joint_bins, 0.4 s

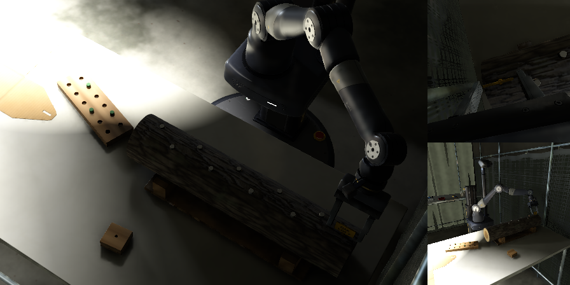R joints -51 54 39 -22 70 54, 549 477 177, 45 1 -89, 2 -100 0, 66. Torso joints 429. Base. Camera 1346 561 1519, -50 -28 -82, -55 84 5

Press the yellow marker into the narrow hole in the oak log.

128 118 121 130 143 122 152 128 128 128 128
